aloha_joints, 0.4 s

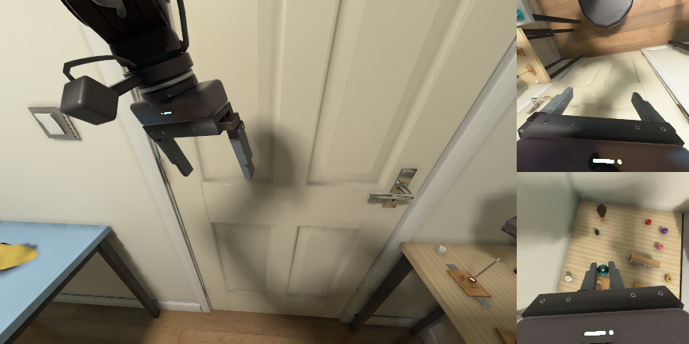R joints 33 121 -44 102 -74 -8 -8, 289 -702 154, 3 -53 -84, -100 -6 0, 20. L joints 161 25 -109 99 -71 61 147, 387 25 406, 13 -25 -96, 44 88 -17, 110. Torso joints 597. Base. Camera 142 -15 550, 84 -11 -53, -13 -99 0
[2.804, 0.434, -1.909, 1.722, -1.243, 1.067, 2.573, 1.00, 0.583, 2.111, -0.765, 1.773, -1.285, -0.148, -0.148, 0.18, 0.597, 0.000, 0.000, 0.000]

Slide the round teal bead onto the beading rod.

[2.803, 0.433, -1.906, 1.723, -1.242, 1.066, 2.577, 1.00, 0.421, 2.191, -0.649, 1.906, -1.226, -0.083, -0.020, 0.15, 0.598, 0.000, 0.000, 0.000]
